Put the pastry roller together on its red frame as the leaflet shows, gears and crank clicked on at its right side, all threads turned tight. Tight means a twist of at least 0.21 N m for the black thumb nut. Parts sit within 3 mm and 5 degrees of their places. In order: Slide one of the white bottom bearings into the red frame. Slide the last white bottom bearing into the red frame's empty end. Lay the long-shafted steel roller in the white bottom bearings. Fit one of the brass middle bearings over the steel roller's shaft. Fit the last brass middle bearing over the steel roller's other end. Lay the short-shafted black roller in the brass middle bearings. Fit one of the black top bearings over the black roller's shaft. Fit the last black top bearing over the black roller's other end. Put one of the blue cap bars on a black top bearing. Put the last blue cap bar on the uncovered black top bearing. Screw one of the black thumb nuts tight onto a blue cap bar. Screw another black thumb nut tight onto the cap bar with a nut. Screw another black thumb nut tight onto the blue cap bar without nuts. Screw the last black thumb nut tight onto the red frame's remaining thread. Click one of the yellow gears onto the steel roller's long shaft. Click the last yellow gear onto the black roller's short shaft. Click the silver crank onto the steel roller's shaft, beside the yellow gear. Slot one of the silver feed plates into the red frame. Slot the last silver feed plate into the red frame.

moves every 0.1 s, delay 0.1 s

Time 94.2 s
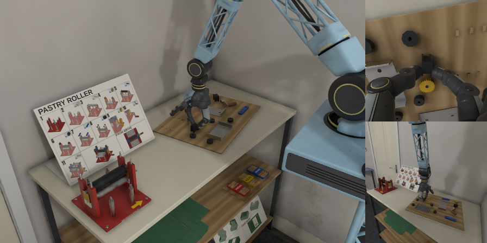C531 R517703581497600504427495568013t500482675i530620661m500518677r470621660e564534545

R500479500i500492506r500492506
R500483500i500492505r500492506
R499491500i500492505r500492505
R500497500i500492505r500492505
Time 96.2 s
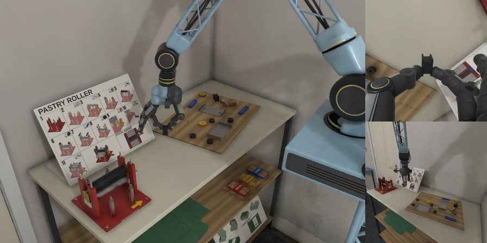C531 R483676533494600500400494494012t500482674i530595676m500518677r470595676e563520525

R464481449499476500500
R464481449499476500500
R465482448499475501500
R465485449499475501500e483511494
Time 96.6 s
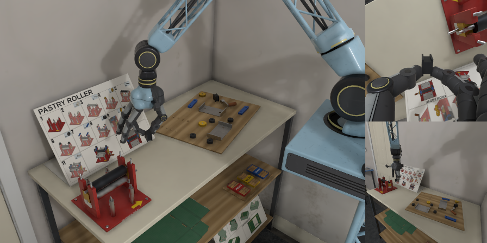C531 R468667511495600498409494459012t500483674i530595676m500518677r470595676e557522520

R467490452500477500500e480514495
R474505462500482500500e478518495
R482519473499488501500
R491522486499494501500
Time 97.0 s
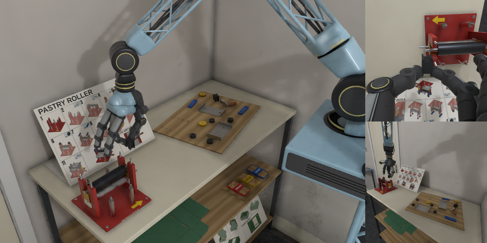C531 R454664491496600496427494432012t500483674i530595676m500518677r470595676e548528517

R497516496
R500508500
R501504500500500500500
hold
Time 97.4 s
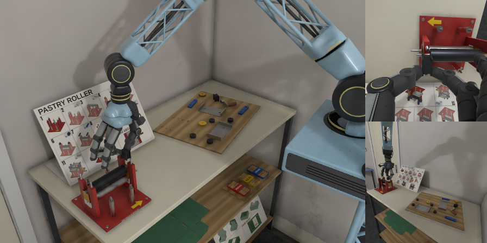C531 R452670488495600495431493428012t500483674i530595676m500518677r470595676e544533517

hold
R499502501500499501500
R499503500
R500506500499499500500
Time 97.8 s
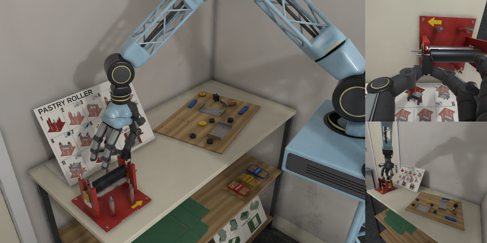C531 R452671488495600495431493428012t500483674i530595676m500518677r470595676e544533517

R500507500
R500508500
R500507499
R500505499
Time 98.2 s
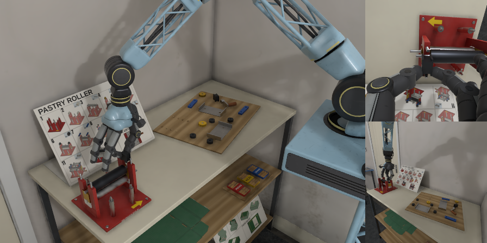C531 R452673488495600494432493427012t500483674i530595676m500518677r470595676e543534518

hold
R500501501
hold
hold
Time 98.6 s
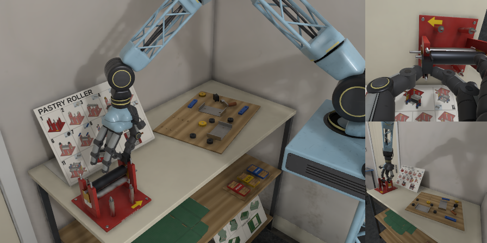C531 R452674488495600494432493427012t500483674i530595676m500518677r470595676e542535518

hold
R500509500
R500516500t500525488m500460478
R500518500t500509497m500485495
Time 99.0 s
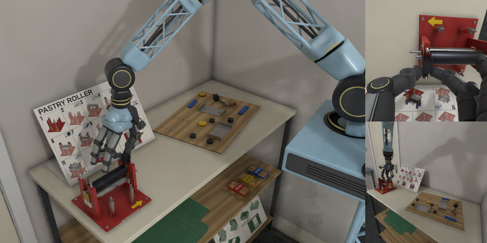C531 R452675488495600494432492427012t500483674i530595676m500518677r470595676e542535518

R501513500t500499500m500499500
Rm500500499
R500502500t500500499m500500499
Rt500500499m500500499
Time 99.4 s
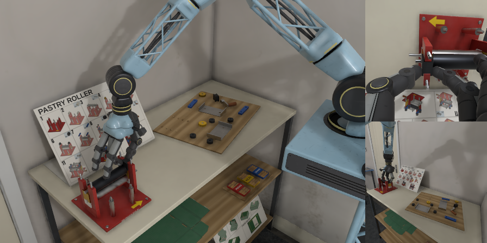C531 R452680488495600494432493427016t500480675i530595676m500520678r470595676e540538518

Rt500498500m500502500
Rt500493500i500510495m500505500r500510495
Rt500491501i500517491m500506501r500517491
R500495500t500494501i500517490m500504501r500517490
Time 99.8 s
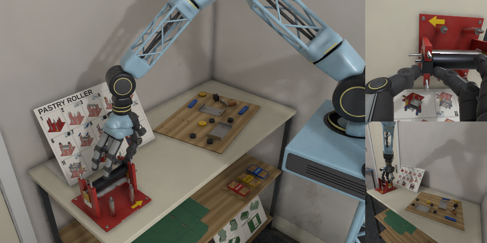C531 R452680488495600494432493427021t500478675i530597675m500522677r470597675e539538518

R500486500i500516489r500516489
R502476503501502500500t500498501i500514489m500501500r500514490
R506470509500506500500i500511492r500510492
R508473513500508500500r500506495
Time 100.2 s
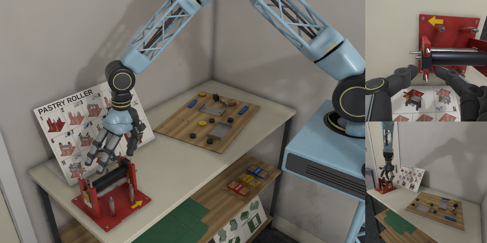C531 R452675488495600495431493428031t500472676i530618662m500526678r470618662e542535517

R508484514500508500500t500499500i500503498
R508493515500510499500i500501499
R511496519500513499500
R516497529500518500500
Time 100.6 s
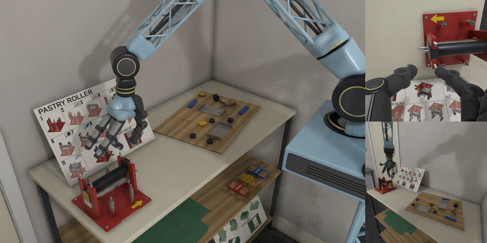C531 R455667494494600495423493437033t500471676i530624657m500527678r470624657e549528517

R523503539500525500500i500503497
R527508547500531499500
R530512553500535499500e518488506
R532512556501536500500e517489506
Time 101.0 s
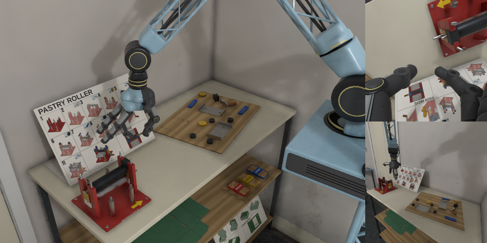C531 R464667509494600497406493467033t500471676i530622659m500527678r470624657e555523518

R533513557501537500500
R532512556500537499500
R532512556500536499500
R532513557500536499500
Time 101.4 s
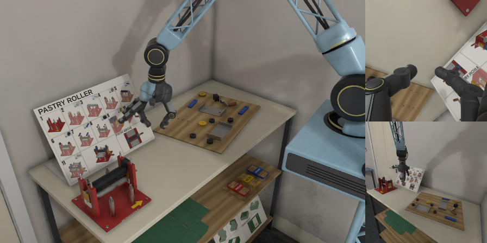C531 R478672532493600501402493521033t500471676i530622659m500527678r470624657e561519521

R532513557501537499500
R532513556501537499500
R532513555501536500500
R532512556501536500500
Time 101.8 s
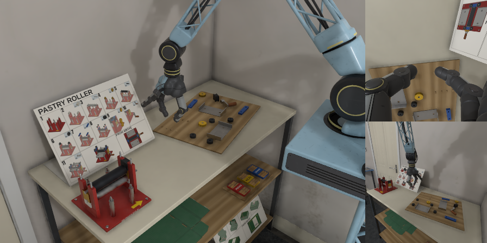C531 R492677556496600504427494568033t500471676i530622659m500527678r470624657e563520524

R532512557500537499500
R531512557500537499500
R531513557501536500500
R532513556501536500500e501513520
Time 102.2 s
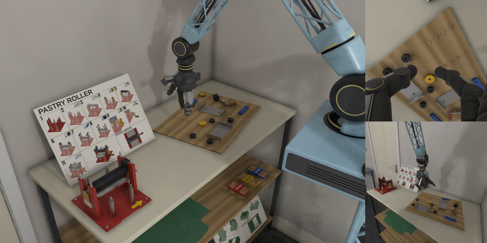C531 R505681580499600505473495596033t500471676i530622659m500527678r470624657e563523531

R532513556500537499500
R532513557500537499500
R531513557501536500500
R532512556501536500500
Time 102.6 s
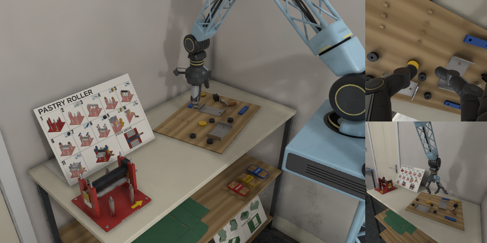C531 R519687604502600504526495596033t500471676i530622659m500527678r470624657e563531540

R532512557501537500500
R531513557500536500500
R531513555500535500500
R528511550501532500500
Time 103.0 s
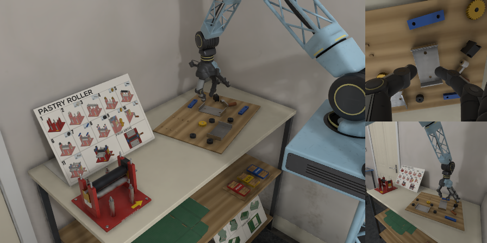C531 R533691627504600503572495569033t500471676i530622659m500527678r470624657e562541551

R524509542501527500500
R517507531501520500500e504517517
R512506521501514500500
R507504511501508500500
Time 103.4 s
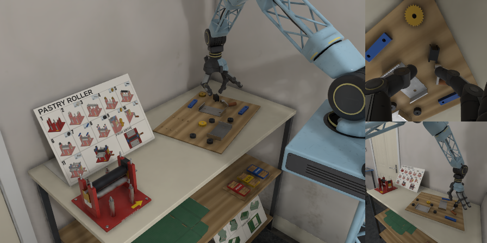C531 R543695645505600501594495535033t500471676i530622659m500527678r470624657e563551560

R503502504
hold
hold
R500508499500499500500
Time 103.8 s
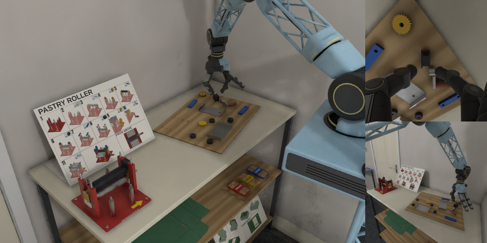C531 R545696648505600501596495528033t500471676i530622659m500527678r470624657e564553562

R500515499501498500500
R500518499
R500515500501499500500t500502500i500502498m500498500
R500509500t500505500m500495500
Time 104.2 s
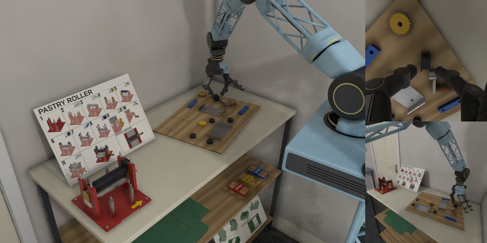C531 R545700648505600502595495530033t500471676i530622659m500527678r470624657e563555563

R500505500t500505500
Rt500505500i500503497m500495500
R500502499t500505500m500495500
R500503500t500505500m500495500
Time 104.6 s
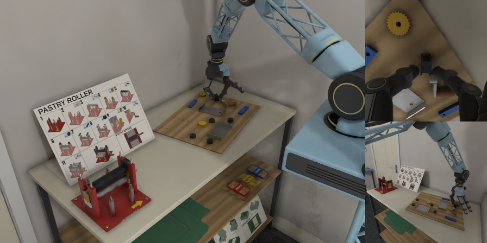C531 R545703648505600502595495530023t500475676i530621660m500522678r470624657e563557564

R500503500t500505500m500495500
Rt500501500m500499500
R500502500t500513495i500502498m500479491r500497503
Rt500526487i500498501m500461477r500493506
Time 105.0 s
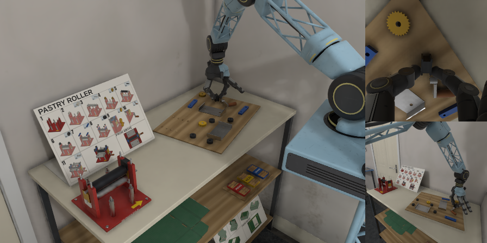C531 R545703648505600502595495530017t500479676i530621660m500519679r470624657e563557564

R500500500t500535480i500495504m500450465
R500491499i500493505m500451467r500492506
R500482500i500495504m500450467r500492506
R500479500t500533482i500497502r500492506
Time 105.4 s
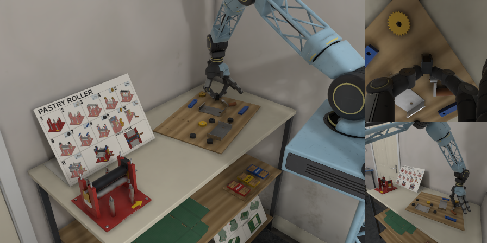C531 R545701648505600502595495530012t500482675i530610669m500517677r470616664e563556563

R500482500r500492505
R501490500i500500499r500492505
Ri500501499r500493504
R500501500r500492504
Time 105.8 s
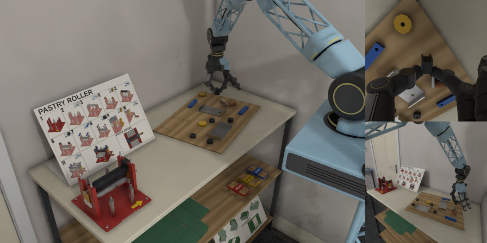C531 R546695648505600502595495530012t500482674i530605672m500517677r470606671e564552561

hold
R499500498r500494503
R495499490500499500500r500494503
R488497480
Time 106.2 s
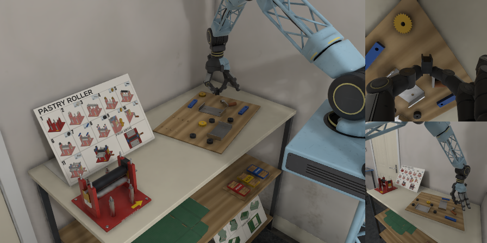C531 R545694648505600502595495530012t500482674i530603673m500517677r470598675e564552561

R479493465500497499500
R472491453500496499500
R467489444500496500500
R466489441500496500500
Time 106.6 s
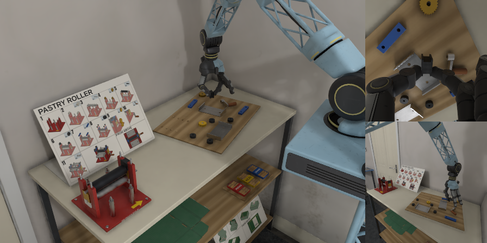C531 R535691632505600503594494534012t500482674i530603673m500517677r470595677e559545552

R466489441500496499500
R466489441499495499500
R465489441499495500500e492479462
R466489441499496500500e493481463
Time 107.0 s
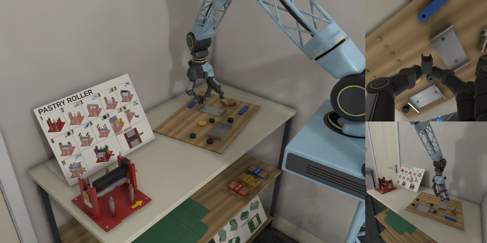C531 R521686607505600503591494540012t500482674i530603673m500517677r470595677e553535535

R466489441500496500500e492483461
R465489440500495499500
R465490440499495499500
R465489441499496500500
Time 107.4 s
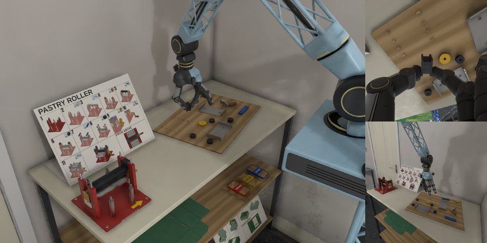C531 R506681582505600504588494546012t500482674i530603673m500517677r470595677e549528519

R466489442500496500500
R466489441500495500500
R465490440499495500500
R465490441499495500500
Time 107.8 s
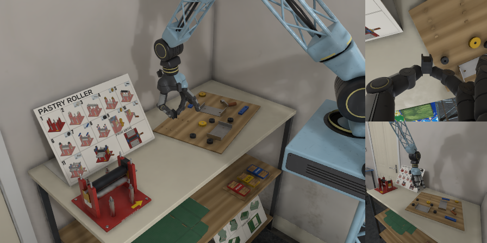C531 R491676558505600504585494552012t500482674i530603673m500517677r470595677e546524502

R466489442500496500500
R466489441500496500500
R465489441500495500500e498498471
R465489442500495500500
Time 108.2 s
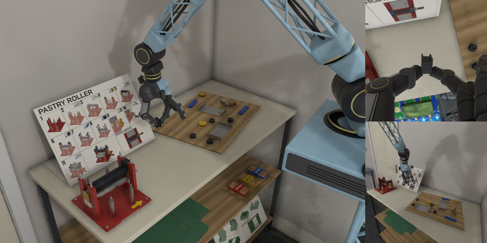C531 R476671533505600505582493557012t500482674i530603673m500517677r470595677e543523487

R466489442500496500500
R466490440499496500500
R465490441499495500500
R465489442500495500500
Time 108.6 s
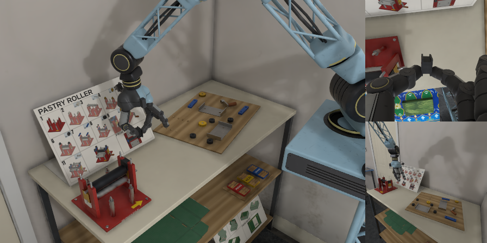C531 R461666508505600505578493562012t500482674i530603673m500517677r470595677e541524474

R465489441500496500500
R465490440500496500500
R465490442500495501500
R466490442499495501500
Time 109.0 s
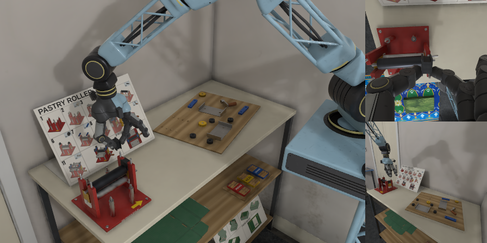C531 R446661483505600506574492567012t500482674i530603673m500517677r470595677e538528462

R466493442499496500500
R468502445500496500500
R475518457500497501500
R484531472500498501500
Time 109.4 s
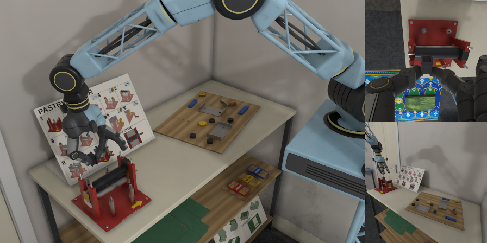C531 R432660460505600506569492572012t500482674i530603673m500517677r470595677e532537452

R492530488499499501500
R497520496
R501509500
hold
